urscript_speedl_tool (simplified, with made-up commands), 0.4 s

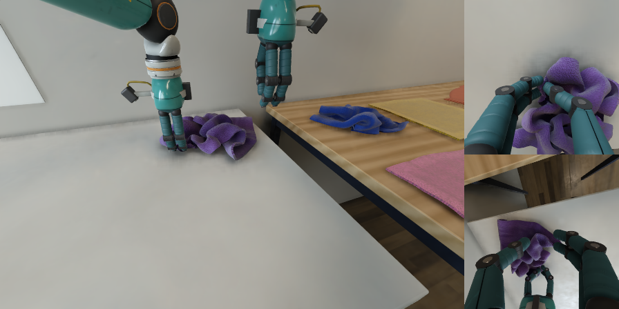R 68 109 377, -2 100 9, 16 9 -98, 37, tips 0 -27 145, 12 26 147, -12 27 147. L -123 220 368, 0 100 1, -15 -1 99, 0, tips 0 10 146, 12 -5 146, -12 -6 148. Base. Head -5 34. Camera 1061, 0 56 83, 100 0 0

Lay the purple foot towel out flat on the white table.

right: speedl(in_tool([0.000, 0.000, 0.000, 0.00, 0.00, 0.00]), a=5)
right: rq_move(180)
right: set_thumb([0.000, 0.000, 0.000])
right: set_index([0.000, 0.000, 0.000])
right: set_middle([0.000, 0.000, 0.000])
left: speedl(in_tool([0.003, -0.001, -0.005, 0.00, 0.00, 0.00]), a=5)
left: rq_move(255)
left: set_thumb([0.000, 0.000, 0.000])
left: set_index([0.000, 0.000, 0.000])
left: set_middle([0.000, 0.000, 0.000])
set_base([0.000, 0.000, 0.000])
set_head([0.00, 0.00])
